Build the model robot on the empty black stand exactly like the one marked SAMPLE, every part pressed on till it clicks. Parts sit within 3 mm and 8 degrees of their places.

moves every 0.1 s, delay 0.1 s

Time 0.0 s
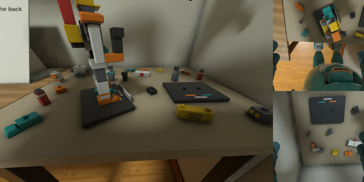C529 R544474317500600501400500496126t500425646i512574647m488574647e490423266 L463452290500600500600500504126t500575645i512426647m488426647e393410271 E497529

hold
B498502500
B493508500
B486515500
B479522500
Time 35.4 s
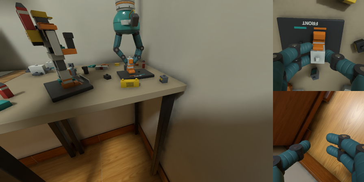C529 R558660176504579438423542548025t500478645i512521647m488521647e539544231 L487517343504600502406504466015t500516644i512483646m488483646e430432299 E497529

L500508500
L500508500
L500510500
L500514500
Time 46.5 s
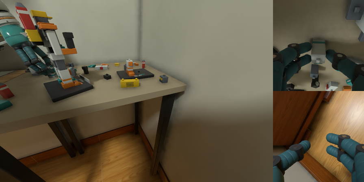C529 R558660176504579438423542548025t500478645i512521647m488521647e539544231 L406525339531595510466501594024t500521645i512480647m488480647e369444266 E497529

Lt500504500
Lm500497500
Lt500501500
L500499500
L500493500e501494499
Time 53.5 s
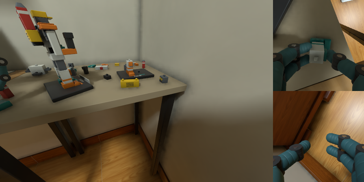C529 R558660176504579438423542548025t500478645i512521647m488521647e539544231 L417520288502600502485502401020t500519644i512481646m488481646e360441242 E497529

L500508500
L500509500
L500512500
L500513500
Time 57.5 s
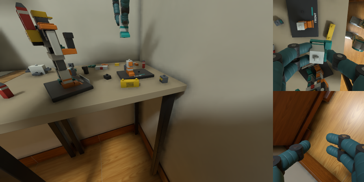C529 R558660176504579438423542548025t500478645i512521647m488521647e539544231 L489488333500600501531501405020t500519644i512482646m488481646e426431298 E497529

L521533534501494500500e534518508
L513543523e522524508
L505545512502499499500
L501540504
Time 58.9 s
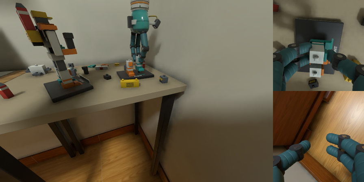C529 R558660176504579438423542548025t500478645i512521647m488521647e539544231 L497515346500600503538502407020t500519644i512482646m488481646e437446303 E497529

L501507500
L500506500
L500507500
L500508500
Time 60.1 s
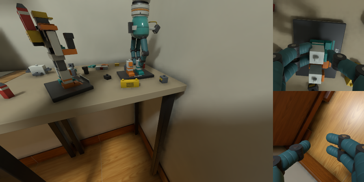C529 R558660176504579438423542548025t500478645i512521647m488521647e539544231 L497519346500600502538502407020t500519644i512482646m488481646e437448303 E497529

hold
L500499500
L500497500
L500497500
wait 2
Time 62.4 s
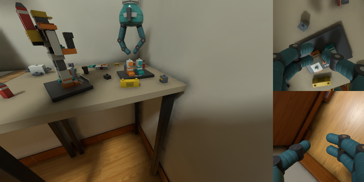C529 R558660176504579438423542548025t500478645i512521647m488521647e539544231 L488510357501600500600499504017t500517644i512482645m488482645e437444302 E497529

L488508514500454500500
L490508512500460500500i500498501
L491507510500467500500
L492506509500477500500
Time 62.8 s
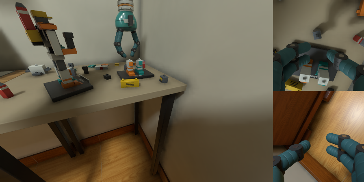C529 R558660176504579438423542548025t500478645i512521647m488521647e539544231 L484513362500600500583500556026t500522645i512479646m488479646e439446303 E497529

L493504509500486500500
L496503505500493500500
hold
L499500500
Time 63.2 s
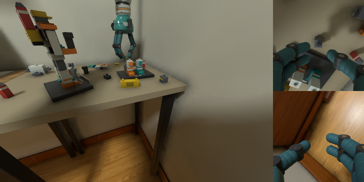C529 R558660176504579438423542548025t500478645i512521647m488521647e539544231 L482515364500600500570500571027t500522645i512478647m488479646e440448303 E497529

hold
hold
hold
L501509500
L500519500
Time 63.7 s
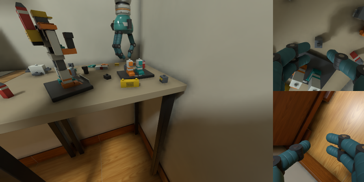C529 R558660176504579438423542548025t500478645i512521647m488521647e539544231 L482515365500600500571500571027t500522645i512478647m488479646e440449303 E497529

L500525500
L500522501
L500518500
L500511500
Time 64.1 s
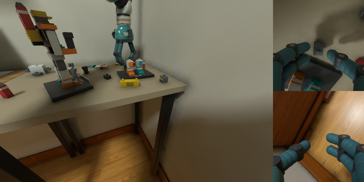C529 R558660176504579438423542548025t500478645i512521647m488521647e539544231 L482525365500600500571500571027t500522645i512478647m488479646e440454304 E497529

L500506500
hold
hold
Lt500496500i500505500m500503500
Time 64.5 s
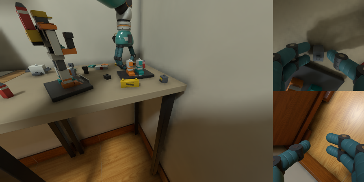C529 R558660176504579438423542548025t500478645i512521647m488521647e539544231 L482527365500600500571500571027t500522645i512478647m488479646e441455304 E497529

Lt500490500i500510500m500510500
Lt500497499i500503499m500502500
Lt500498500i500503499m500501500
L500500500i500501500m500504500
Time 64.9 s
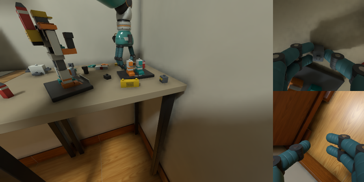C529 R558660176504579438423542548025t500478645i512521647m488521647e539544231 L482527365500600500571500571017t500517645i512484646m488483646e441455304 E497529

Lt500501500i500499500m500504500
Lt500501500
Lt500499500i500501500m500500499
Lt500495499i500504499m500502499
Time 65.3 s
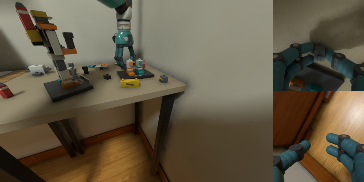C529 R558660176504579438423542548025t500478645i512521647m488521647e539544231 L482527365500600500571500571016t500518645i512484646m488486646e441455304 E497529

hold
hold
Li500503499m500503499
Lt500496499i500504499m500504499
Lt500495498
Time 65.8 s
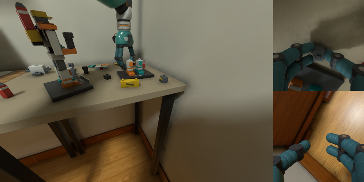C529 R558660176504579438423542548025t500478645i512521647m488521647e539544231 L482527365500600500571500571013t500516645i512486646m488486646e441455304 E497529

Lt500494498i500505499m500505499
L500499500
L500493500m500505498
L500485499t500494498i500505498m500506498
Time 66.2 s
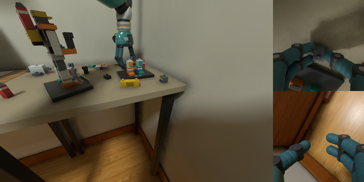C529 R558660176504579438423542548025t500478645i512521647m488521647e539544231 L482527364500600500571500571012t500516645i512486646m488486646e440454304 E497529

L503473497500503500500t500493498
L507466493500507500500i500506498e498476497
L517468481500513500500
L526476470500518500500
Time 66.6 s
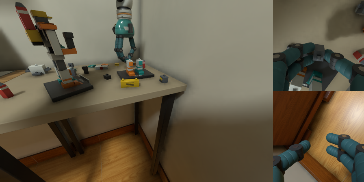C529 R558660176504579438423542548025t500478645i512521647m488521647e539544231 L484515362500600500576500565012t500516645i512486646m488487646e439445302 E497529

L528484468500518500500t500493497m500506498
L524491472500515500500t500492497i500506498m500507498
L518495479500510500500
L512496487500505500500
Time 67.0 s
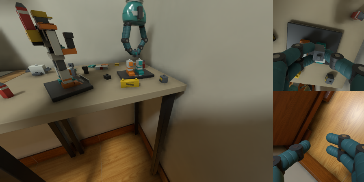C529 R558660176504579438423542548025t500478645i512521647m488521647e539544231 L495508349500600501590499544011t500515645i512486646m488487646e438439301 E497529

L506499494
L502500498
hold
hold
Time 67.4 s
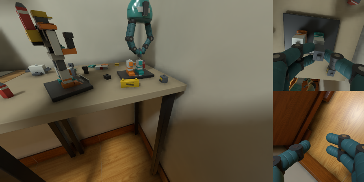C529 R558660176504579438423542548025t500478645i512521647m488521647e539544231 L498508346500600501591500542011t500515645i512486646m488487646e439439301 E497529

L500502500499499500500
L500504500
L500506500499499500500
L500507500
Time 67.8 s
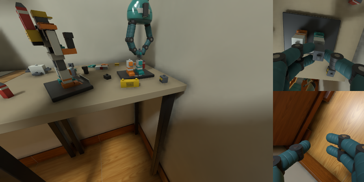C529 R558660176504579438423542548025t500478645i512521647m488521647e539544231 L498509346500600499590500543011t500515645i512486646m488487646e439440301 E497529

L500506500
L500505500
hold
hold
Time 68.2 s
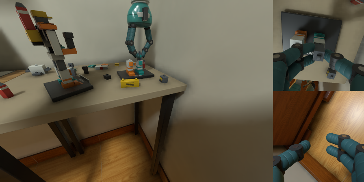C529 R558660176504579438423542548025t500478645i512521647m488521647e539544231 L498511347500600499590500544011t500515645i512486646m488487646e439441302 E497529

Lt500490496i500508497m500508497
L500501500500499500500t500485494i500512496m500512495
L500505500t500485493i500512495
L500510500500499500500t500485493i500513495m500512495
L500510499i500515494m500507497
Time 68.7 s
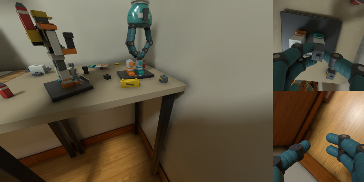C529 R558660176504579438423542548025t500478645i512521647m488521647e539544231 L498512347501600500589500545006t500513644i512486646m488492644e439441302 E497529

hold
L499504500
L499499499
L500499499
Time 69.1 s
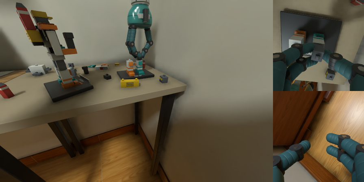C529 R558660176504579438423542548025t500478645i512521647m488521647e539544231 L498511347500600500589500545006t500513644i512486646m488492644e439441302 E497529

hold
hold
L500498500
L499496500
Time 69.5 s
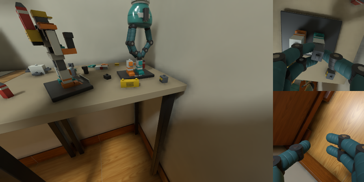C529 R558660176504579438423542548025t500478645i512521647m488521647e539544231 L498511346500600499589500545006t500513644i512486646m488492644e439441302 E497529

hold
L500497500
hold
hold
Lt500487495i500517493m500505498
